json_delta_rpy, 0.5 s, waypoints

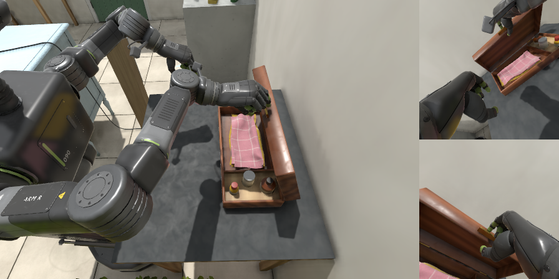R 646 61 238, 60 0 -80, 80 0 60, 23, tips 15 20 124, 15 73 126, 6 43 74, -10 40 66, -21 39 59. L 428 252 204, 18 -1 -98, -98 8 -18, 25, tips 15 -19 124, 15 -74 125, 6 -44 74, -10 -40 66, -22 -39 59. Base. Camera 518 -359 670, -2 59 -81, 100 -1 -4

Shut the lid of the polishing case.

{"right": {"position": {"x": -44.4, "y": 0.5, "z": -19.6}, "rotation": {"roll": 0.0, "pitch": -3.2, "yaw": 0.1}, "thumb": {"thumb_x": 0.1, "thumb_y": 0.1, "thumb_z": 0.0}, "index": {"index_x": -0.1, "index_y": 0.3, "index_z": -0.3}, "middle": {"middle_x": -0.1, "middle_y": 0.4, "middle_z": 0.6}, "ring": {"ring_x": -0.1, "ring_y": 0.2, "ring_z": -0.5}, "little": {"little_x": 0.2, "little_y": 0.0, "little_z": 0.1}}, "left": {"position": {"x": 0.6, "y": 0.1, "z": -0.7}, "thumb": {"thumb_x": 0.1, "thumb_y": 0.2, "thumb_z": 0.0}, "index": {"index_x": -0.1, "index_y": 0.0, "index_z": 0.0}, "middle": {"middle_x": -0.1, "middle_y": 0.0, "middle_z": 0.1}, "ring": {"ring_x": 0.0, "ring_y": 0.0, "ring_z": 0.1}, "little": {"little_x": 0.5, "little_y": -0.1, "little_z": -0.4}}, "base": {"forward": -0.6, "left": -0.7, "turn_left": 0.0}}
